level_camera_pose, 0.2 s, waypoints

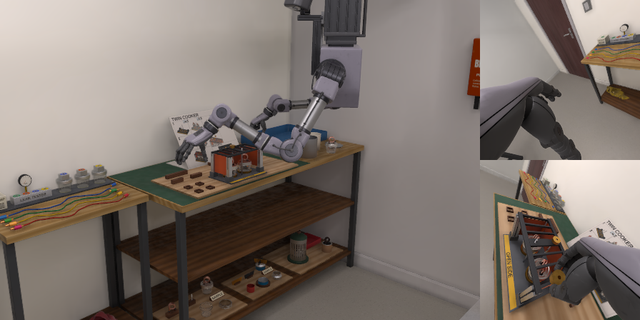R 98 674 2803, 0 100 0, -100 0 2, 23, tips 14 26 124, 22 64 125, 5 64 125, -12 43 56, -28 40 51. L -194 570 1977, -11 99 4, 91 9 41, 96, tips 15 12 123, 26 -105 124, 5 -106 125, -16 -106 122, -40 -102 103. Base. Camera 897, 0 28 96, 100 0 0
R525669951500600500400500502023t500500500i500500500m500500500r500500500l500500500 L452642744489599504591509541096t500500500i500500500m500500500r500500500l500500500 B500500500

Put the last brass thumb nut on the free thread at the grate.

R517669943500600500401500486009t502521494i499489496m500491497r500499501l500499500 L451643744489599504591509541096
